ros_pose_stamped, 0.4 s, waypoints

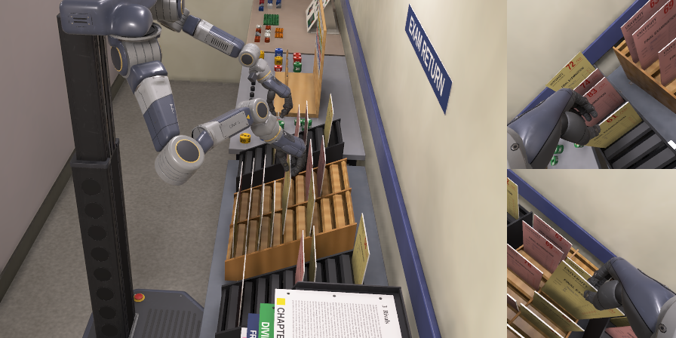R 480 -105 1077, 1 12 -99, 99 17 3, 0, tips 16 39 124, 22 53 126, 4 52 124, -13 48 122, -28 49 109. L 443 387 1000, 0 0 -100, -99 11 0, 14, tips 15 -32 124, 21 -61 126, 4 -62 126, -13 -62 122, -28 -64 109. Base. Camera 422 -1627 2014, -3 85 -53, 100 5 3
right_pose: {position: {x: 0.4799, y: -0.1048, z: 1.0766}, orientation: {x: -0.643, y: -0.764, z: -0.047, w: 0.036}}
right_gripper: {position: 0.0000}
right_thumb: {thumb_x: 0.0156, thumb_y: 0.0391, thumb_z: 0.1242}
right_index: {index_x: 0.0218, index_y: 0.0526, index_z: 0.1262}
right_middle: {middle_x: 0.0038, middle_y: 0.0516, middle_z: 0.1241}
right_ring: {ring_x: -0.0127, ring_y: 0.0485, ring_z: 0.1216}
right_little: {little_x: -0.0277, little_y: 0.0492, little_z: 0.1094}
left_pose: {position: {x: 0.4433, y: 0.3866, z: 1.0002}, orientation: {x: 0.668, y: -0.744, z: 0.001, w: 0.001}}
left_gripper: {position: 0.0141}
left_thumb: {thumb_x: 0.0149, thumb_y: -0.0323, thumb_z: 0.1244}
left_index: {index_x: 0.0215, index_y: -0.0611, index_z: 0.1255}
left_middle: {middle_x: 0.0042, middle_y: -0.0616, middle_z: 0.1257}
left_ring: {ring_x: -0.0126, ring_y: -0.0617, ring_z: 0.1215}
left_little: {little_x: -0.0277, little_y: -0.0641, little_z: 0.1088}
base: {forward: 0.0000, left: 0.0000, turn_left: 0.000}

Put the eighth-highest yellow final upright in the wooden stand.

right_pose: {position: {x: 0.4815, y: -0.1029, z: 1.0395}, orientation: {x: -0.654, y: -0.754, z: -0.045, w: 0.036}}
right_thumb: {thumb_x: 0.0164, thumb_y: 0.0503, thumb_z: 0.1201}
right_index: {index_x: 0.0201, index_y: 0.0438, index_z: 0.1233}
right_middle: {middle_x: 0.0039, middle_y: 0.0511, middle_z: 0.1243}
right_ring: {ring_x: -0.0123, ring_y: 0.0466, ring_z: 0.1206}
right_little: {little_x: -0.0276, little_y: 0.0492, little_z: 0.1094}
left_pose: {position: {x: 0.4385, y: 0.3868, z: 0.9742}, orientation: {x: 0.668, y: -0.744, z: 0.001, w: 0.001}}
left_gripper: {position: 0.0139}
left_thumb: {thumb_x: 0.0148, thumb_y: -0.0320, thumb_z: 0.1244}
left_index: {index_x: 0.0214, index_y: -0.0613, index_z: 0.1257}
left_middle: {middle_x: 0.0042, middle_y: -0.0618, middle_z: 0.1257}
left_ring: {ring_x: -0.0126, ring_y: -0.0616, ring_z: 0.1216}
left_little: {little_x: -0.0276, little_y: -0.0642, little_z: 0.1088}
base: {forward: 0.0002, left: 0.0000, turn_left: 0.000}
